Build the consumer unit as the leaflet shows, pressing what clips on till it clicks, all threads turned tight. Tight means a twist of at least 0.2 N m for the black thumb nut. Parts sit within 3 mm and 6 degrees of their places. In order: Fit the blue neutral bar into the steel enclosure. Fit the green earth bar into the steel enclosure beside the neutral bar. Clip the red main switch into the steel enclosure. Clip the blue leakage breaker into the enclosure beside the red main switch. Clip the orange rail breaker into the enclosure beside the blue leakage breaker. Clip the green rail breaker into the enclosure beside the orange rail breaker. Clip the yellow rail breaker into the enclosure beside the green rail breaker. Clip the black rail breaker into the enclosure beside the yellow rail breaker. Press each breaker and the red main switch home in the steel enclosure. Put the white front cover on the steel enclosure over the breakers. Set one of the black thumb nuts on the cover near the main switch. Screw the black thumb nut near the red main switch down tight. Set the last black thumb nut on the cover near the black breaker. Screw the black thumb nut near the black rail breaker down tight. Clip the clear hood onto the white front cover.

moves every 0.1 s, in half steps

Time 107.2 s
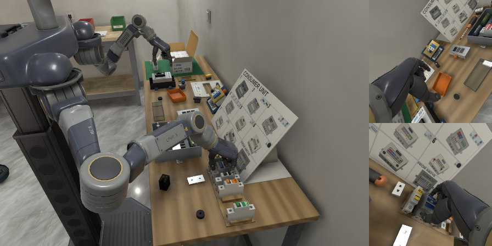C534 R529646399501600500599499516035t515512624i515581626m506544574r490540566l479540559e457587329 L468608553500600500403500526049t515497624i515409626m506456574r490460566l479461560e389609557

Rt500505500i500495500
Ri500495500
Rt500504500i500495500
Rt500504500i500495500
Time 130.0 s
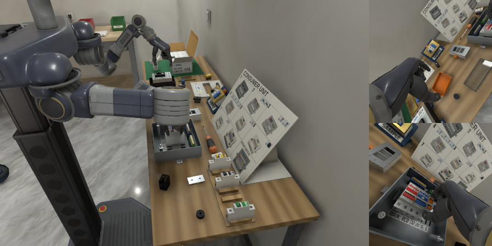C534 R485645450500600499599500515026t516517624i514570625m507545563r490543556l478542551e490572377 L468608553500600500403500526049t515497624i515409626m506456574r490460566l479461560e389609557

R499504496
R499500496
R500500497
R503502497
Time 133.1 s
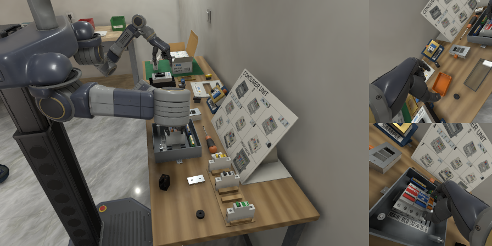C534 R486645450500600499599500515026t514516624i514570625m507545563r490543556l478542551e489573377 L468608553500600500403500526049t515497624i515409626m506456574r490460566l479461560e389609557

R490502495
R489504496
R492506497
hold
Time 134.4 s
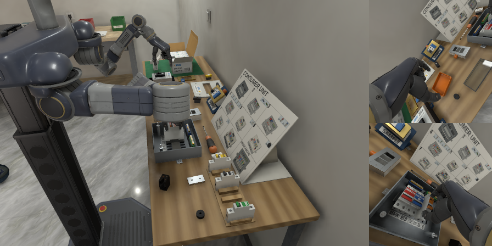C534 R485638450500600499599501515026t514517624i514571625m507545563r490543556l478542551e489569376 L468608553500600500403500526049t515497624i515409626m506456574r490460566l479461560e389609557

R500498500
hold
hold
R497498497
hold
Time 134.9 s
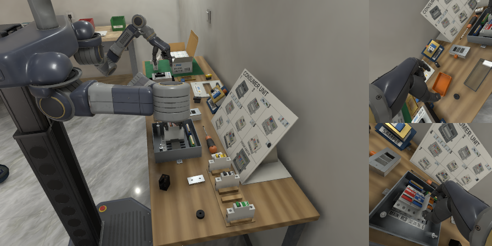C534 R485638450500600499599501515026t514517624i514571625m507545563r490543556l478542551e489569377 L468608553500600500403500526049t515497624i515409626m506456574r490460566l479461560e389609557

R499498496
R503498492
R505498488
R504500489
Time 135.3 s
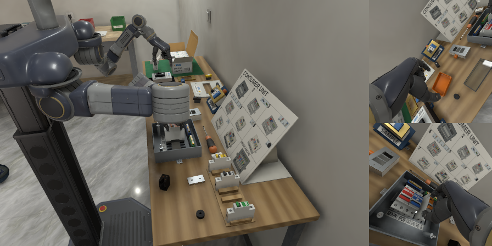C534 R486638448500600499599501514026t514517624i514571625m507545563r490543556l478542551e489568375 L468608553500600500403500526049t515497624i515409626m506456574r490460566l479461560e389609557

hold
hold
R497498497
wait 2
R497504503502498499500
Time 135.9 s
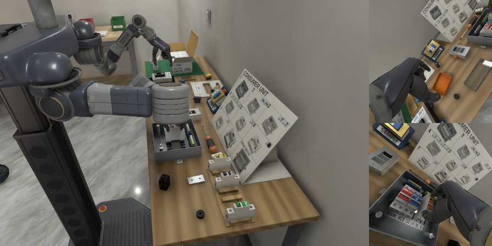C534 R486638448500600499599500515026t514517624i514571625m507545563r490543556l478542551e489568374 L468608553500600500403500526049t515497624i515409626m506456574r490460566l479461560e389609557

R497510505
R495514504
R495516504
R497518503e504506507
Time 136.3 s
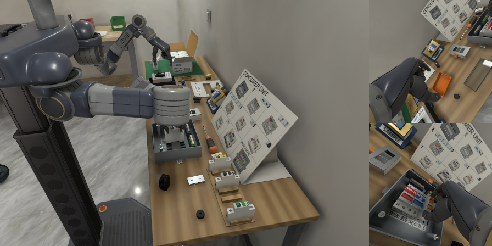C534 R485642450500600500599500516026t514517624i514571625m507545563r490543556l478542551e489571376 L468608553500600500403500526049t515497624i515409626m506456574r490460566l479461560e389609557

R500518500e501506504
R499514498e500510503
R496512498e502508499
R497510497e500504503
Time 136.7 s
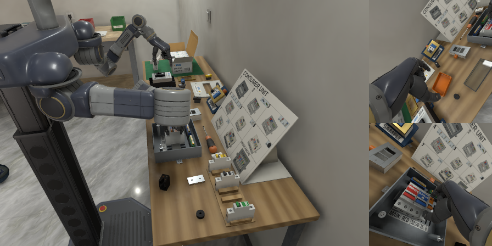C534 R485645450500600500599500516026t514517624i514571625m507545563r490543556l478542551e489572377 L468608553500600500403500526049t515497624i515409626m506456574r490460566l479461560e389609557

R499508498
hold
R500508497501500502500
hold
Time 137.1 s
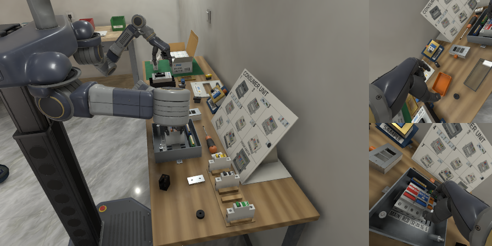C534 R485646450500600501599499516026t514517624i514571625m507545563r490543556l478542551e489572377 L468608553500600500403500526049t515497624i515409626m506456574r490460566l479461560e389609557

hold
R496498498
R496494498
R499494498
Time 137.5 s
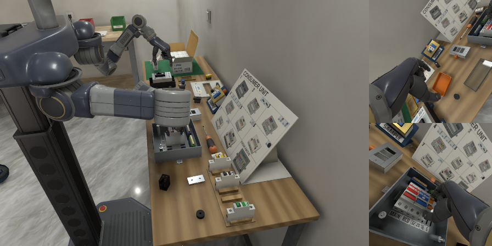C534 R485646450500600501599500516026t515517624i514571625m507545563r490543556l478542551e489573377 L468608553500600500403500526049t515497624i515409626m506456574r490460566l479461560e389609557

R502496499
R502500499
R500502497
hold
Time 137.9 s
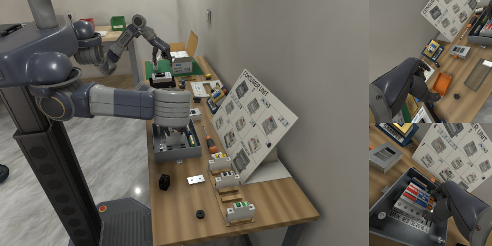C534 R486646450500600500599500516026t515517624i514571625m507545563r490543556l478542551e489573376 L468608553500600500403500526049t515497624i515409626m506456574r490460566l479461560e389609557

R499500498
hold
hold
R497506497t503526494i504475493
R497514497t503531492i505471490
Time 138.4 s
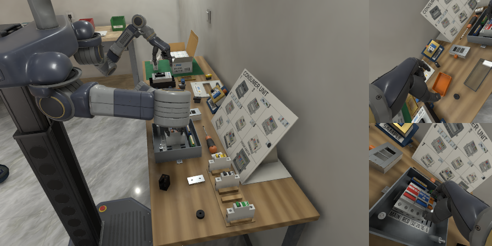C534 R486646450500600501599500516026t514517624i514571625m507545563r490543556l478542551e489573376 L468608553500600500403500526049t515497624i515409626m506456574r490460566l479461560e389609557

R497520497i505470490
R497526497t503532492i505469489
R497532497
R499536496
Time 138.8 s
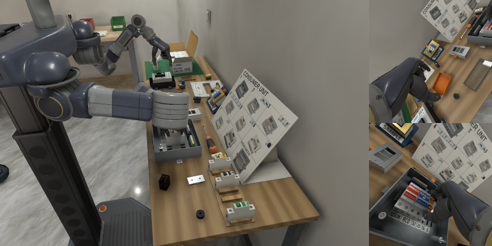C534 R486647450501600501599499515026t514517624i514570625m507545563r490543556l478542551e489574376 L468607553500600500403500526049t515497624i515409626m506456574r490460566l479461560e389609557

Re501510510
hold
hold
hold
R497524497
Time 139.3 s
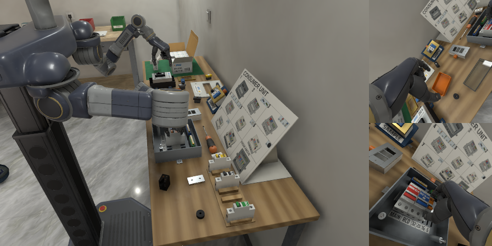C534 R486647450500600502599499515026t514516624i514570625m507545563r490543556l478542551e489573376 L467608553500600500403500526049t515497624i515409626m506456574r490460566l479461560e389609557

R497512497
R497502497
R497494497
R497492497
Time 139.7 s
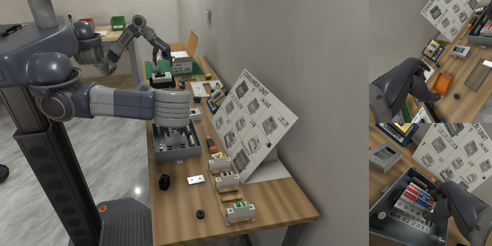C534 R486647450500600500599500515026t514516624i514570625m507545563r490543556l478542551e489573376 L468608554500600500403500526049t515497624i515409626m506456574r490460566l479461560e389609557

R497492497
hold
hold
Rt502525495i504477493
Rt500508499i501492498
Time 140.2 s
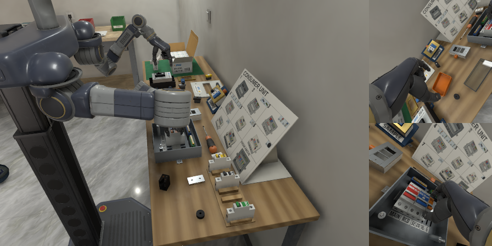C534 R486646450500600500599500516026t515517624i514570625m507545563r490543556l478542551e489573376 L468608554500600500403500526049t515497624i515409626m506456574r490460566l479461560e389609557

Rt500499500i500501500
Rt500498500i500502500
Rt500497500i500503500
R497500497t500497500i500504500
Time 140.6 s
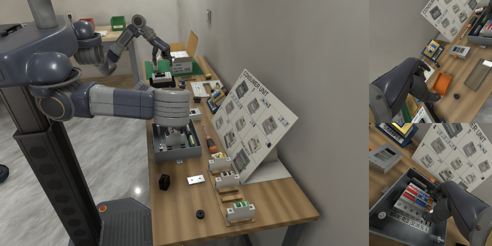C534 R486645450500600501599500516031t514513625i514574625m507545563r490543556l478542551e489573376 L468608553500600500403500526049t515497624i515409626m506456574r490460566l479461560e389609557

Rt500494500i500510500m500499505r500498504l501498502
Rt501497500m500498507r500499504l500499503
Ri501505500m500499507r500498507l500498506
Rt501501500m500500506
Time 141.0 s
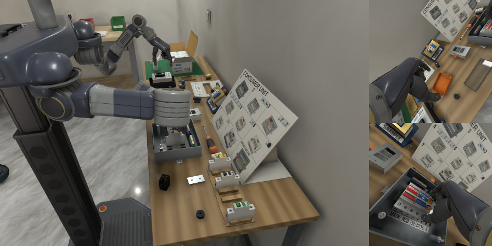C534 R486646450500600501599500516038t515510625i515583625m507543570r490541562l478540556e489573376 L468608553500600500403500526049t515497624i515409626m506456574r490460566l479461560e389609557

Rt500501500r500500503l500500503
Rm500501503r500500502l501500502
Rr500500502
hold
Rr500500501l500500501
R499496498t500499500i500502500r500500501
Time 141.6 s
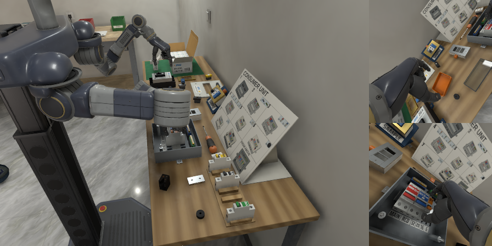C534 R486646450500600501599500516038t515510625i515583625m507544574r490541565l479539559e489573376 L468608553500600500403500526049t515497624i515409626m506456574r490460566l479461560e389609557

R499476498
R500454494e498470491 Le501498502
R507438481e492458470
R516434463e485454442
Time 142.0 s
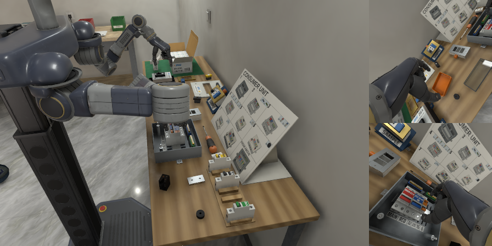C534 R486637448500600501599500515039t515510625i515584625m507544574r490541566l479539559e489567373 L468608554500600500403500526049t515497624i515409626m506456574r490460566l479461560e389609557

R527452437e469460418
R540474415e454472394
R547490407e442482386
R549496403e430484391
